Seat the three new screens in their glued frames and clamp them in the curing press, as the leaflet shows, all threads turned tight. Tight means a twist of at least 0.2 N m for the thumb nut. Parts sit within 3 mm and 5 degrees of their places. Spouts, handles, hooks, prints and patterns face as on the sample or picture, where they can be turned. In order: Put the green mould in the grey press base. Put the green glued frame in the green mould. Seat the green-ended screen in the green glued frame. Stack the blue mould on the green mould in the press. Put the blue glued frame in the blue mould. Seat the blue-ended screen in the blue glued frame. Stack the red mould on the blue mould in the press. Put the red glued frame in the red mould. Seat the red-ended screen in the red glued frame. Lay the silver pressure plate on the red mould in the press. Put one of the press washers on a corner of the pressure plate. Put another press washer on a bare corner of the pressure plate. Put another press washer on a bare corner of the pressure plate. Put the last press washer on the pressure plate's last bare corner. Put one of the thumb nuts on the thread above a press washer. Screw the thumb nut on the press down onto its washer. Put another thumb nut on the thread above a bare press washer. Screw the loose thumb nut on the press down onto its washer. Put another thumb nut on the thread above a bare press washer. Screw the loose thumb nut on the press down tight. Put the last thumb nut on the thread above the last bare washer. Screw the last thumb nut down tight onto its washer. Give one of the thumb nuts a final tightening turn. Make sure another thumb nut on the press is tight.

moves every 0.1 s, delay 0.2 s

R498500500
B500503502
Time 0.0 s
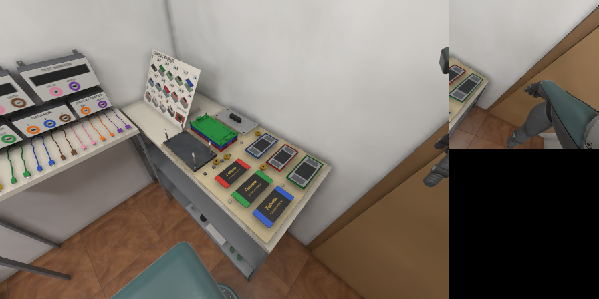C547 R594561299500600499576501565096t515488623i521606624m504606625r487607622l472604602e609537211 E549546

B500511509
R498499501 B500522518
B500533527
B499543535
B498551541
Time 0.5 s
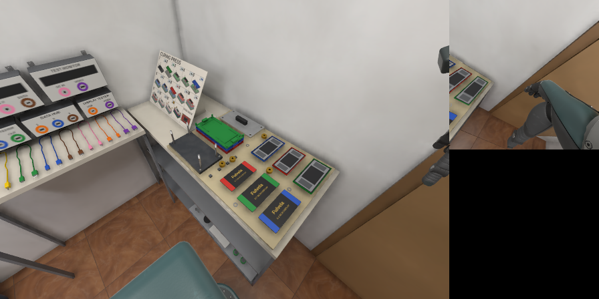C546 R594561300499600499576501565096t515488623i521606624m504606625r487607622l472604602e609537210 E549546

B498557546
B498562550
B497565553
B497566554
B497565554
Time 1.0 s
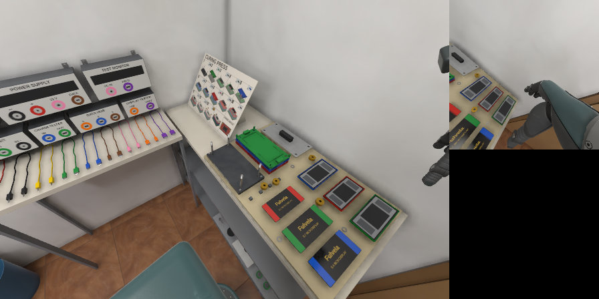C547 R594561299499600499576501565096t515488623i521606624m504606625r487607622l472604602e611537206 E549546

B497563552
B498559548
B498553543
B499545537
B499536530
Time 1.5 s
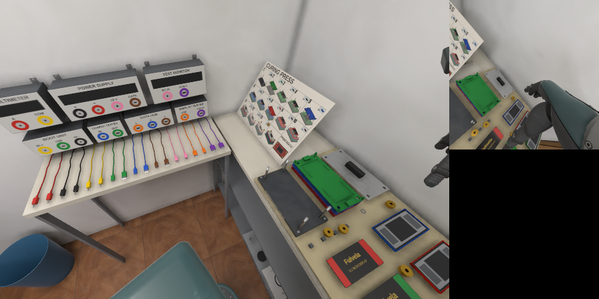C547 R594561298499600499576501565096t515488623i521606624m504606625r487607622l472604602e611537206 E549546

B500527522
B500516513
hold
hold
hold
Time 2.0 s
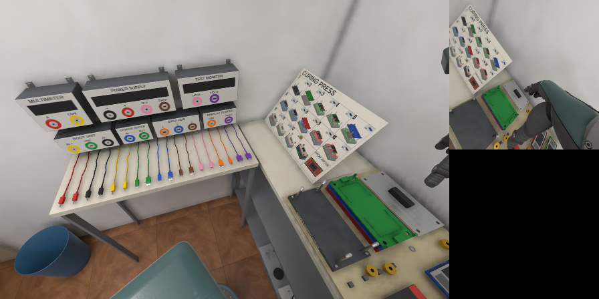C547 R595561298500600499576501565096t515488623i521606624m504606625r487607622l472604602e610537210 E549546

hold
hold
hold
hold
hold
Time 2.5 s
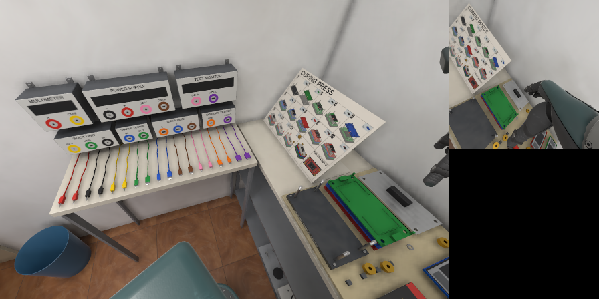C547 R594561299499600499576501565096t515488623i521606624m504606625r487607622l472604602e609537211 E549546

hold
Rt500499499i500502499
Rt500492497i500509496m500505498r500502499
Rt499485492i500518490m500514492r500509495l499505497
Rt500480487i500521486m500516489r500516490l499511492
Rt500483487i500516488m500515488r500517488l498518484
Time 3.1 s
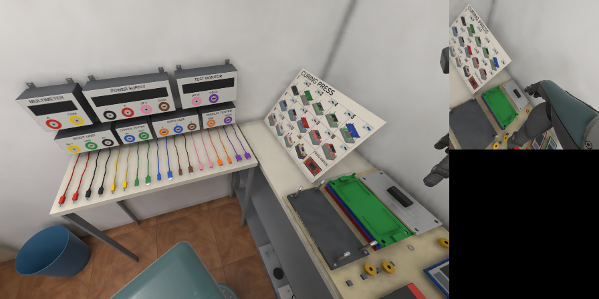C547 R594561299499600499576501565096t515486622i521606624m504607625r487607621l472604602e609537211 E549546

Rt500491492i500509490m500509492l499513488
Rt500496495m500508494r500507494
Rr500506495l499504495
Rm500503498
R498500501
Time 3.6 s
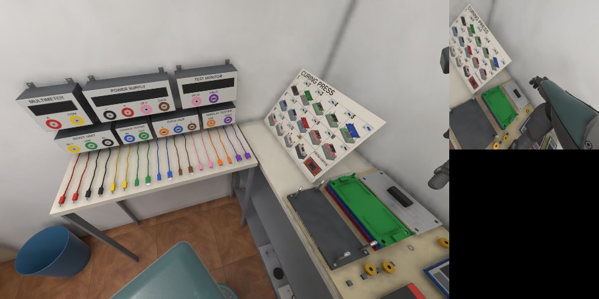C547 R594561299499600499576501565096t515464608i521629608m504628610r487627608l470622587e609537211 E549546

R496501502501500502500
R493503503502501505500
R489505505503502508500e501503499
R485507507504502511500e501503498
R481508509506503515500e501505498
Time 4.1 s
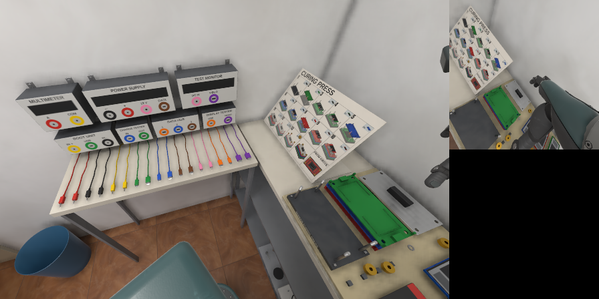C547 R593561300496600501576503565096t515464606i521629607m504631608r487631605l469624585e609538211 E549546

R478509511506505519500e502507498
R474509512507506523500e502509499
R470508513507508527500e502510499
R468505513506510531500e502512499
R466501513505512535500e502513499
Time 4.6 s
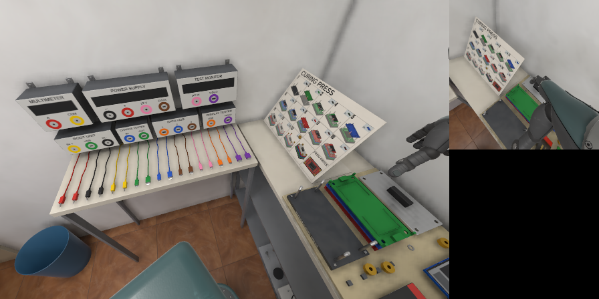C547 R580566306461591514577523559096t515464606i521629607m504631608r487631605l469624585e610541211 E549546

R466497514504514539500e502513498
R467492515503516542500e502513497
R470487515500518546500e502515497
R476483515497520550500e502517496
R483479516494522553500e502518495
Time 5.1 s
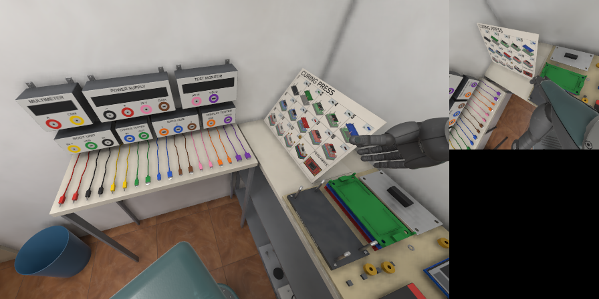C547 R563564314421551534562564545096t515464606i521629607m504631608r487631605l469624585e611546210 E549546

R492477517491523556500e501517496
R501477519487523559500e502519496
R512479520484523562500e501520495
R523484520482523564500e500520496
R533492519481522566500e500519494
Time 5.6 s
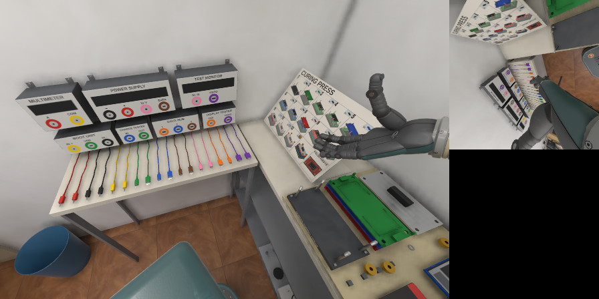C547 R556550325431476568487597521096t515464606i521629607m504631608r487631605l469624585e612555209 E549546

R538492519482521567500e499519498
R540488520484520567500
R541489519487518567500
R542497516488517567500
R543508513489516568500
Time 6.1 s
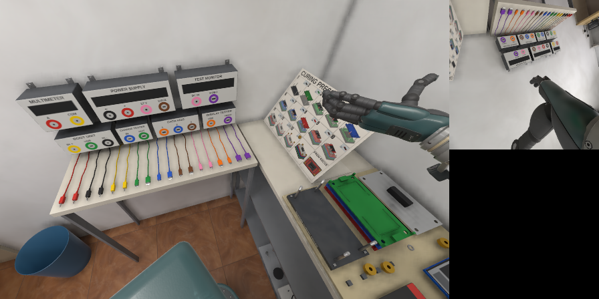C547 R578543337513467593406527523096t515464606i521629607m504631608r487631605l469624585e611563208 E549546

R540517509491516568500e497516507
R537525505492517566500e497514506
R532530502493517564500e497513506
R526537499494518563500e497512506
R520541496494519560500e497512505
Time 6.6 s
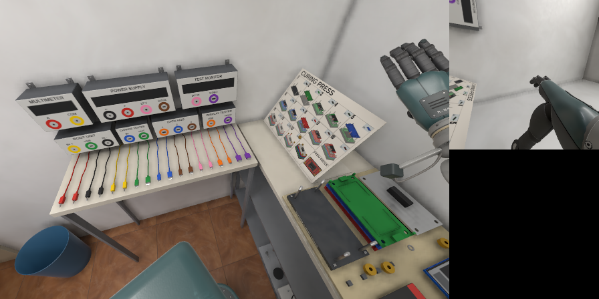C547 R604554342545538581464425555096t515464606i521629607m504631608r487631605l469624585e610572212 E549546

R514543493494520556500e496513507
R508545492492521547500e497508507
R504549492486521532500e497502513
R503549491482519519500e498497514
R500546489481516513500e498495515
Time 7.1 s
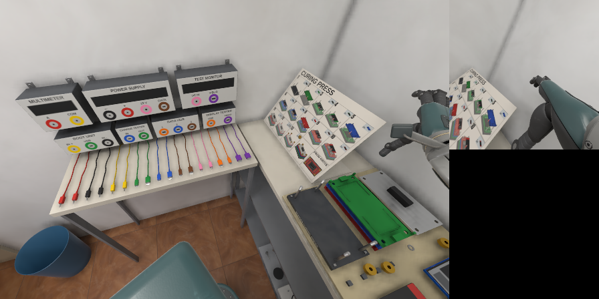C547 R612579338510578562561446558096t515464606i521629607m504631608r487631605l469624585e608576216 E549546

R500541485481515510500e498494514
R498536483482514509500e498494513
R497530482483514507500e498494512
R496524483485512505500e497496513
R497520484486511504500e497498511
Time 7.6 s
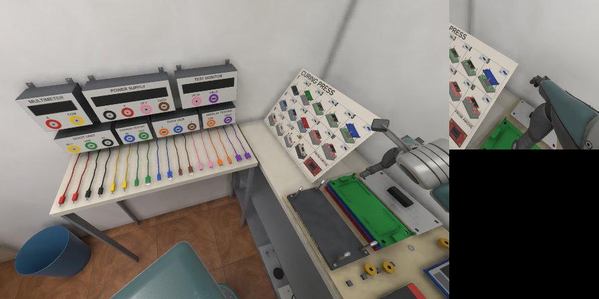C547 R612601330504594533585479549096t515464606i521629607m504631608r487631605l469624585e607574221 E549546

R497516485488509503500e498497509
R496512486490507502500e499496506
R497509488492506501500
R497506492494505501500
R498504495496503500500
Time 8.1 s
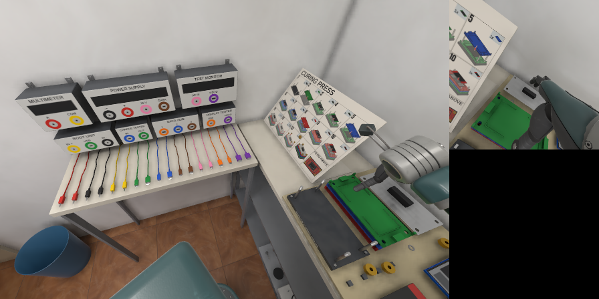C547 R611612321501600510594496534096t515464606i521629607m504631608r487631605l469624585e606572226 E549546

R498502498498501500500
hold
hold
hold
hold
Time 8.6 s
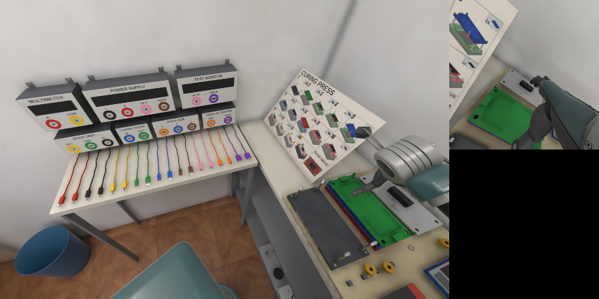C547 R610614318500600503595499530096t515464606i521629607m504631608r487631605l469624585e606572228 E549546

R498499500
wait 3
E494501
E475503
E445506
E411509
E382512
E362514
E354515
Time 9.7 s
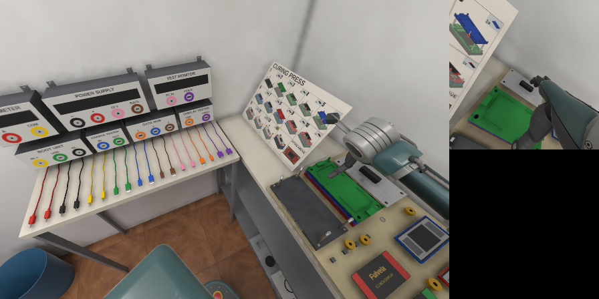C548 R592614338499600503588499547096t515464606i521629607m504631608r487631605l469624585e604572248 E538547

R499499499 E358515
E375514
E402511
E437507
hold
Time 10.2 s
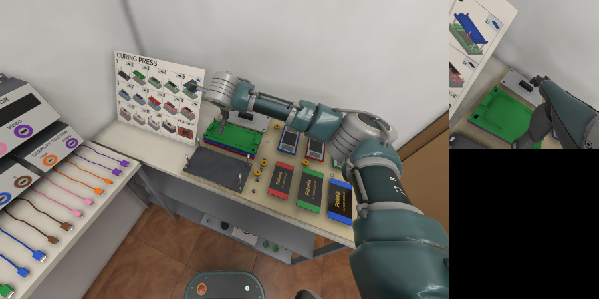C552 R494612373497600502533499594096t515464606i521629607m504631608r487631605l469624585e564570315 E495552

hold
hold
hold
hold
hold
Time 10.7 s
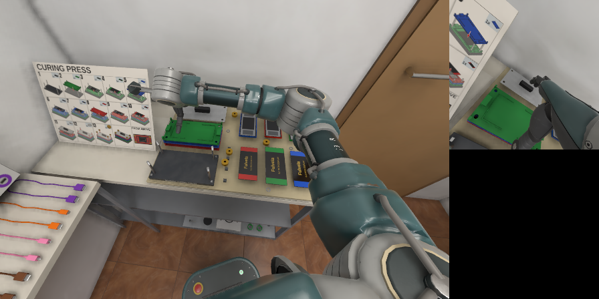C554 R463611369497600501511499599096t515464606i521629607m504631608r487631605l469624585e544570328 E483553

R501505498t500501501i500499501m500498501r500498501l501498502
R503512499t500506506i500493506m500493506r500493506l502494507
R505522499500501500500t500512510i500488510m500488510r500488510l502490510
R507527499t500511509i500488510m500488510r500488509l501495505
R506524499t500509506i500494504m500494504r500494504l501495504e506509497
R504515499t500506503i500495503m500495503r500495503l500497502
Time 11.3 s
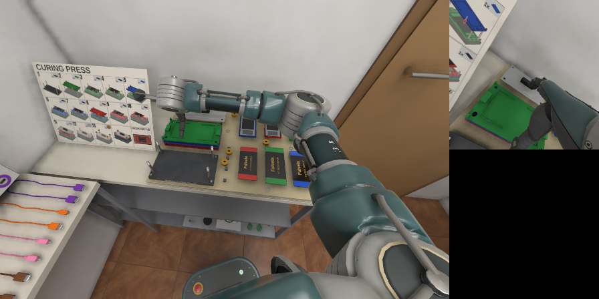C554 R466620369497600501512499599096t515474615i521619616m504620618r487620614l472615594e546574327 E483553

R502507499t500502502i500496502m500498501
Rt500502500i500491504m500495502
R499499499t500496498i500499501m500499501r500499501
Rt500501500
Rt500508503i500498501m500498501
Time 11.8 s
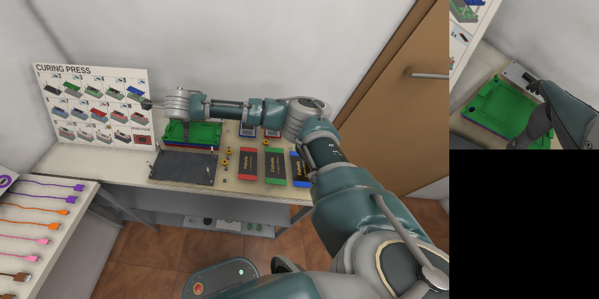C554 R467625369497600501512499599096t515479618i521610621m504614621r487615617l472612597e548576326 E483553

Rt500501500i500501499m500500499
Rt500499499m500500499
Rt500497499m500501500
hold
R500502499
